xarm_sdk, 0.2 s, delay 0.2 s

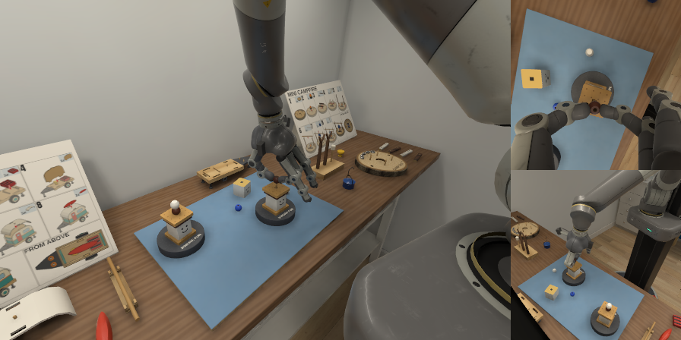R 556 -1 926, 3 -16 -99, -85 -52 6, 13, tips 0 -21 158, 30 95 176, 0 15 160, -30 99 175. Base. Camera 48 324 1297, 78 -39 -49, -45 -89 0
arm.set_servo_cartesian([556.4, -1.3, 925.6, 176.6, -8.8, -58.0])
arm.set_gripper_position(74)
arm.move_thumb(0.0, -21.0, 157.8)
arm.move_index(30.3, 95.5, 175.9)
arm.move_middle(0.0, 15.5, 159.8)
arm.move_ring(-30.3, 99.4, 174.8)
base.move(0.0, 0.0, 0.0)

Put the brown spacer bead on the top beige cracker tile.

arm.set_servo_cartesian([556.6, -0.8, 915.8, 176.6, -8.8, -58.0])
arm.set_gripper_position(0)
arm.move_thumb(0.0, -13.6, 154.1)
arm.move_index(30.3, 95.6, 175.6)
arm.move_middle(0.0, 3.6, 154.0)
arm.move_ring(-30.3, 99.8, 174.6)
base.move(-0.2, 0.0, 0.0)
